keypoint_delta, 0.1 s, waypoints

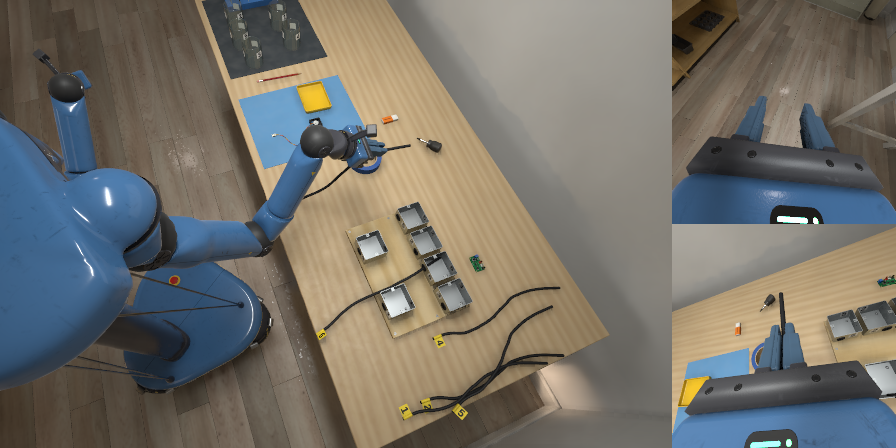R 166 792 583, 75 56 35, 33 13 -93, 7. L -761 886 865, -46 57 68, 83 0 56, 48. Base. Camera 1048, 6 91 41, 100 -6 0

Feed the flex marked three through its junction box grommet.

R480445490503500494497500506 L499499500502501499501501501 B500500500
